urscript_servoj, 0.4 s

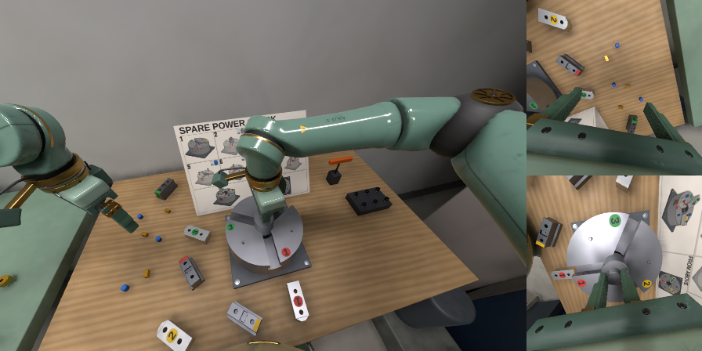R joints 103 13 -98 108 -117 98 -46, 387 3 159, 0 0 -100, 94 34 0, 23. L joints 124 79 -113 132 130 -108 64, 350 336 199, 0 0 -100, 38 92 0, 110. Torso joints 322. Base. Camera 153 1 539, 69 1 -72, 1 -100 0
servoj([1.8009, 0.2268, -1.7150, 1.8765, -2.0377, 1.7132, -0.8011]) # right
rq_move(201) # right
servoj([2.1640, 1.3870, -1.9699, 2.3025, 2.2769, -1.8898, 1.1123]) # left
rq_move(0) # left
set_torso([0.322])
set_base([0.000, 0.000, 0.0000])

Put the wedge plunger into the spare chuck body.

servoj([1.7872, 0.2250, -1.7252, 1.8762, -2.0490, 1.7011, -0.7925]) # right
rq_move(227) # right
servoj([2.1639, 1.3884, -1.9700, 2.3041, 2.2762, -1.8898, 1.1126]) # left
set_base([0.000, 0.000, -0.0003])
